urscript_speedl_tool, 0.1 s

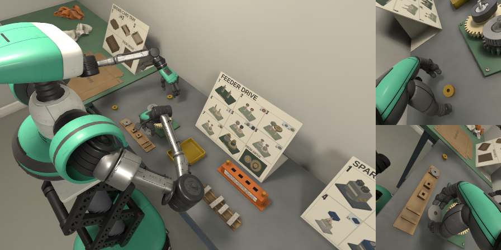R -181 866 738, 0 100 1, -64 -1 77, 31, tips 15 22 125, 24 68 126, 6 68 125, -10 41 57, -22 41 52. L -103 887 1037, 1 100 0, -77 1 64, 68, tips 15 -5 124, 24 -88 126, 6 -88 126, -10 -40 66, -22 -39 59. Base. Camera 938, 0 75 67, 100 0 0

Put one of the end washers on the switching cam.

speedl(in_tool([-0.215, 0.095, -0.060, 0.00, 0.00, 0.00]), a=5) # right
rq_move(212) # right
set_thumb([0.000, 0.000, 0.000]) # right
set_index([0.000, 0.000, 0.000]) # right
set_middle([0.000, 0.000, 0.000]) # right
set_ring([0.000, 0.000, 0.000]) # right
set_little([-0.005, 0.013, -0.012]) # right
speedl(in_tool([0.000, 0.000, 0.000, 0.00, 0.00, 0.00]), a=5) # left
rq_move(75) # left
set_thumb([0.000, 0.000, 0.000]) # left
set_index([0.000, 0.000, 0.000]) # left
set_middle([0.000, 0.000, 0.000]) # left
set_ring([0.000, 0.000, 0.000]) # left
set_little([0.000, 0.000, 0.000]) # left
set_base([0.000, 0.000, 0.00])
